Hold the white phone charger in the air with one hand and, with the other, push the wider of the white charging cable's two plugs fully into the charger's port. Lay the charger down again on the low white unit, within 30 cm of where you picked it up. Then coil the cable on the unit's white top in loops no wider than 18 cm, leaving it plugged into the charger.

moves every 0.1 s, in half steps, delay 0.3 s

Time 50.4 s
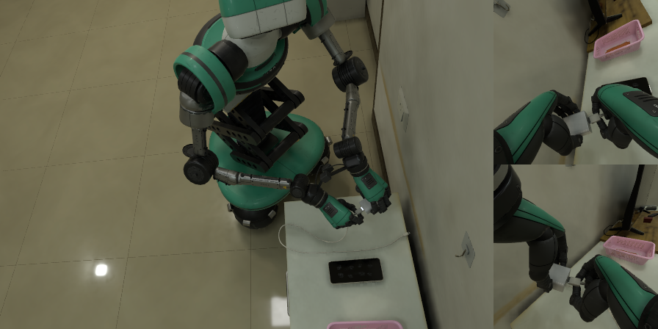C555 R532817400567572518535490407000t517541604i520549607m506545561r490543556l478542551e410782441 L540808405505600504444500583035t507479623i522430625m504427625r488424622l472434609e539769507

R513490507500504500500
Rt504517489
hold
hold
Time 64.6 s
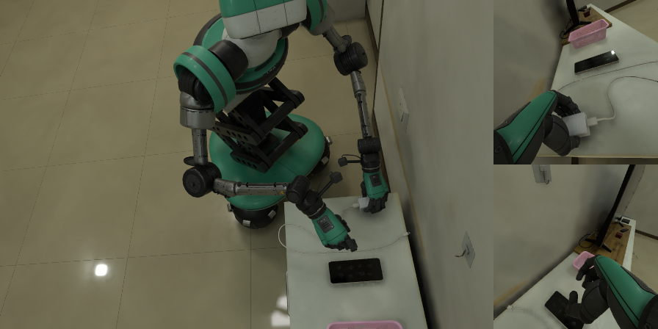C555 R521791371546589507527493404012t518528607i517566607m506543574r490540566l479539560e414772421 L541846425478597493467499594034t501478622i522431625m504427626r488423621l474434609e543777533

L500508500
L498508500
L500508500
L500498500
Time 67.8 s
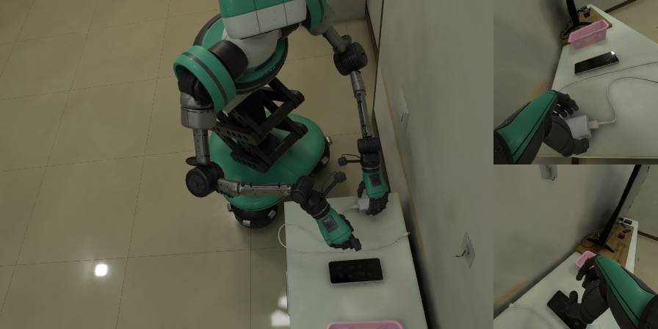C555 R525795373544589507530493405012t518528607i517566607m506543574r490540566l479539560e417773422 L541843424478597493467499594057t515490624i521417626m504417625r488416622l473415609e543777534

R568576535494490505500t500500501l500500501 L487428570495470492500
R562582532496494504500 L485428570493470493500
R557584528498496502500 L485430570493470493500e485498566
R555586528498496502500 L485430570493470491500
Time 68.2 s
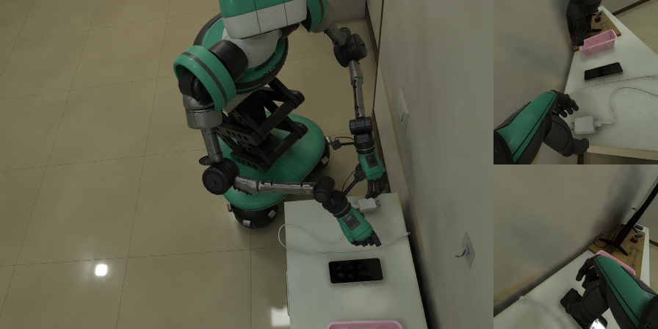C555 R540809380538592507539491408009t518530606i518565607m506543574r490540566l479539559e430776425 L540826433483598488456503590057t515490624i521417626m504417625r488416622l473415609e543778546

R555586526496496502500 L485430570495472490500
R555584526496496502500e571488523 L485432568495472492500
R546570521r500500499e566482519 L490444555495476494500
R534552517498498500500 L492458541498482496500
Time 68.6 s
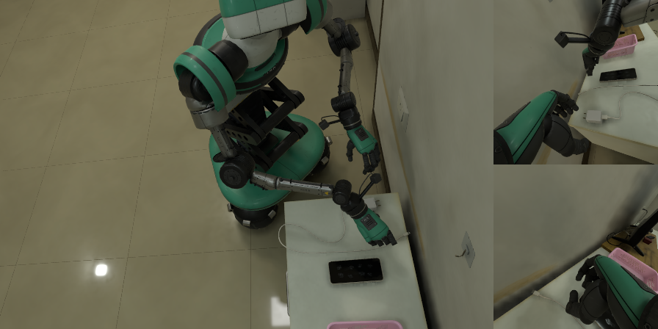C555 R552827386535593507543491410010t518529607i518565608m506543574r490540567l479539560e443777431 L538811447492598480438511578057t515490624i521417626m504417625r488416622l473415609e540777560

R517528510 L494476523500490496500
R504510504
hold
hold
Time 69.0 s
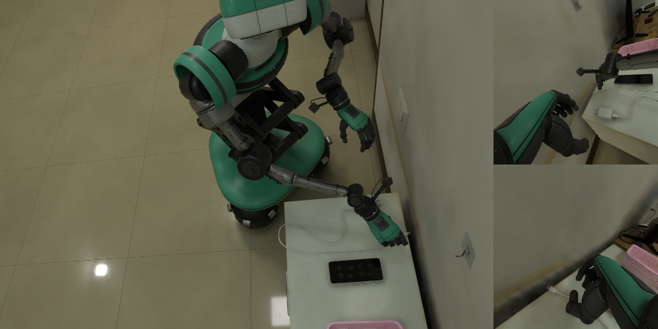C555 R562842391534594506546490412010t518529607i518565608m506543574r490540566l479539560e456774435 L536799458500597475426517566057t515490624i521417626m504417625r488416622l473415609e536777568

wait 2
R500500498
hold
R500500498
hold
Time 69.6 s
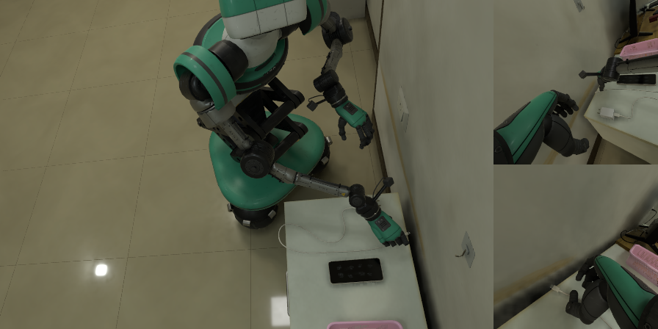C555 R562843391534594506546489412010t518529607i518565608m506543574r490540566l479539560e458774436 L535798459502597476426518564057t515490624i521417626m504417625r488416622l473415609e535777568

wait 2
R509516507500498500500i500499500
R518534514500496500500
R518542514
R509536507500498500500e545470505
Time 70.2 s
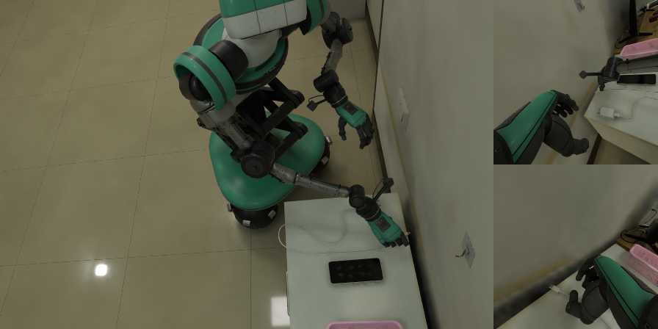C555 R562843391534594506546489412010t518529607i518565608m506543574r490540566l479539560e458774435 L535798459502597476426518564057t515490624i521417626m504417625r488416622l473415609e535777568

R502520502e528478499
R500506498e510490497
Re502500500 L500500502
hold
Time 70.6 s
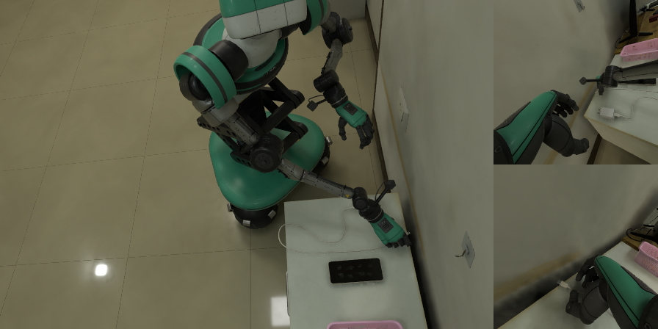C555 R565851393533594507548490413009t518529607i518565608m506543574r490540566l479539560e467769438 L535798459502597476426518564057t515490624i521417626m504417625r488416622l473415609e535777568

hold
hold
hold
hold
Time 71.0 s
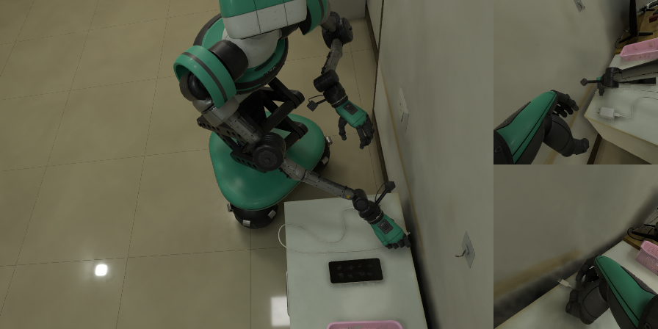C555 R565852393533594507548490413009t518529607i518565608m506543574r490540566l479539560e468768437 L535798459502597476426518564057t515490624i521417626m504417625r488416622l473415609e536777569

R500498502
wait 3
R500502500
R500506500
R500508502
R500508500
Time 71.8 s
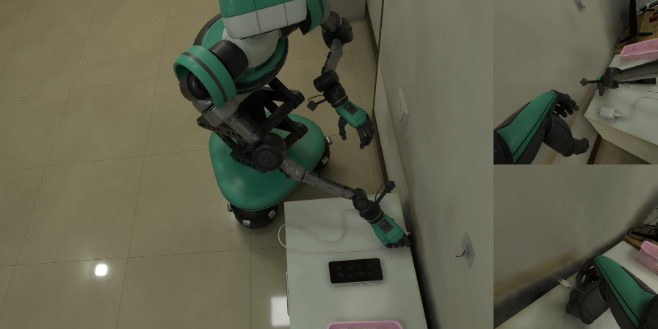C555 R565852393533594507548490413009t518529607i518565608m506543574r490540566l479539560e468768437 L535798459502597476426518564057t515490624i521417626m504417625r488416622l473415609e536777569

R500510500
R500508500
R498498500
R498498500
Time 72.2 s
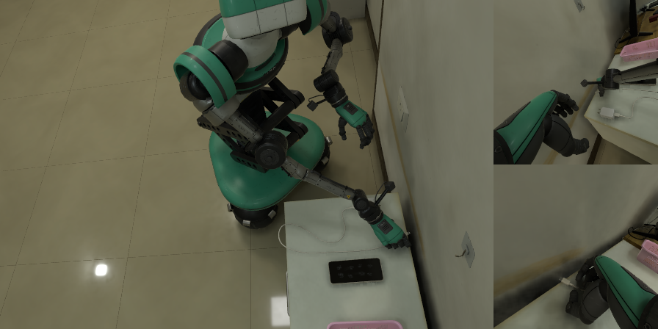C555 R565854393533594507548490413009t518529607i518565608m506543574r490540566l479539560e470766438 L535798459502597476426518564057t515490624i521417626m504417625r488416622l473415609e536777569

hold
hold
hold
hold
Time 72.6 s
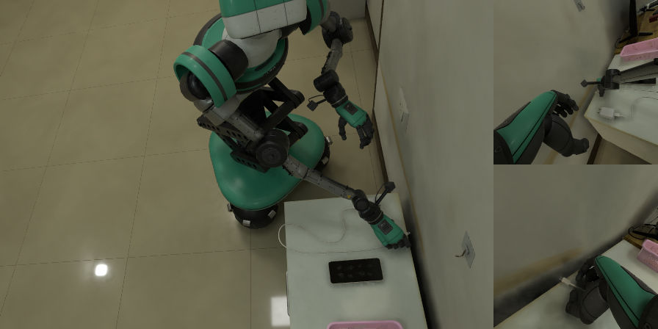C555 R565854393533594507548490413009t518530606i518565608m506543574r490540566l479539560e471766439 L535798459502597476426518564057t515490624i521417626m504417625r488416622l473415609e536777569

hold
R500500500
R500502500
hold
Rt500503500i501497500
Rt500505500i501495500
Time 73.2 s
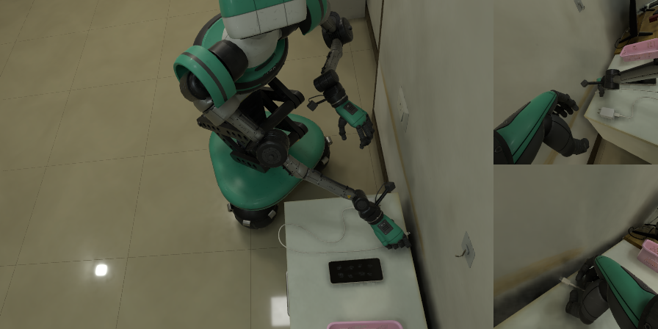C555 R565854393533594507548490413009t518530606i518565608m506543574r490540566l479539560e471765439 L535798459502597476426518564057t515490624i521417626m504417625r488416622l473415609e536777569

Ri501495500
R500502500i500495500
Ri500495500
Rt499501501i500495500
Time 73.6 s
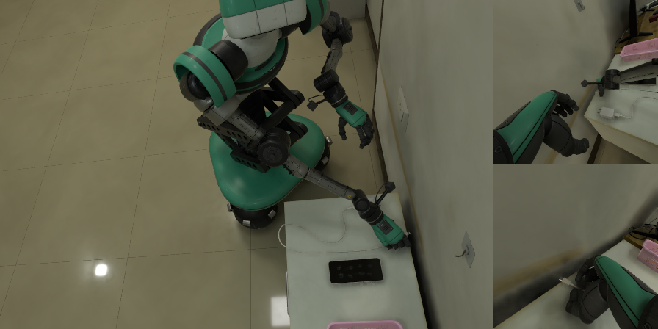C555 R565854393533594507548490413008t518531606i518563608m506543574r490540566l479539560e472765439 L535798459502597476426518564057t515490624i521417626m504417625r488416622l473415609e536777569

Rt500502501i501495500
Rt500503500i501495499
Rt500503500
Rt500503500
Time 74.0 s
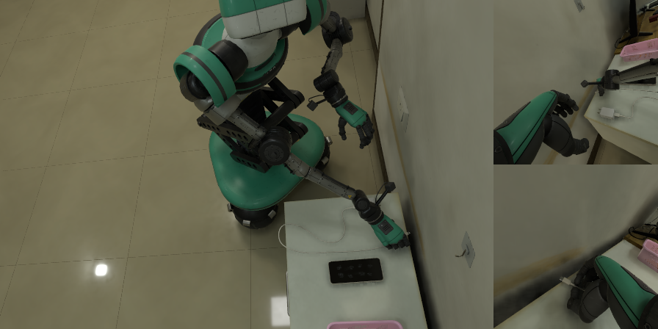C555 R566854393533594507548490413000t518535606i519556608m506543574r490540566l479539560e474764439 L535798459502597476426518564057t515490624i521417626m504417625r488416622l473415609e536777569

R498502500i500497499
Rt500500499i500498499
Rt500505497i501494496m500500498r500500498l500500498
Rt500509495i502490494m500500497r500500497l501500497
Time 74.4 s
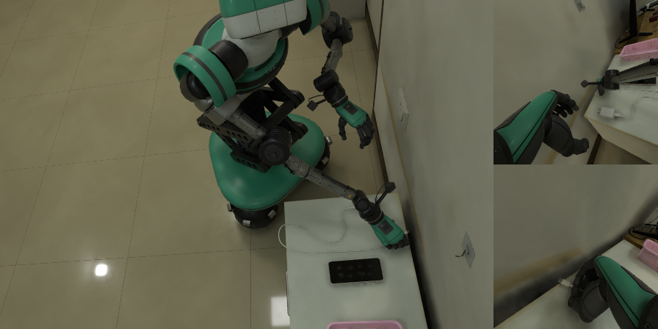C555 R566854393533594507548490413000t518538606i519552608m506543574r490540566l479539560e474764439 L535798459502597476426518564057t515490624i521417626m504417625r488416622l473415609e536777569

Rt501511494i503489493m500500497
Rm500500497r500500497l501501497
Ri503489492m500500497r500500497
R500498500m500500497l500500498
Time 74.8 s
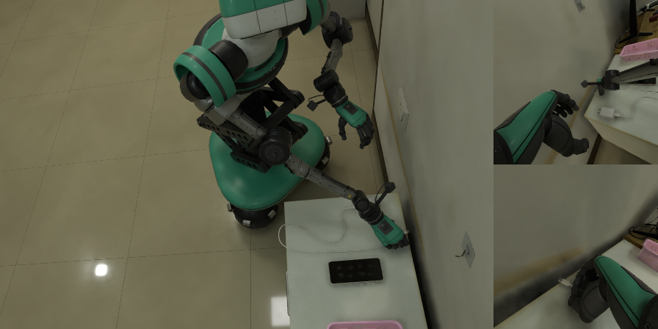C555 R565854393533594507548490413000t518538605i519552608m506543572r490540564l479539558e474764439 L535798459502597476426518564057t515490624i521417626m504417625r488416622l473415609e536777569

R496486498m500500497r500500497l500500498
R488472499t500510495i502490494m500500497l500500498
R482464502t500508496i502491495m500500497r500501497l500501498
R482460504500498498500t500510495i502490494m500500497l500501498e437528476
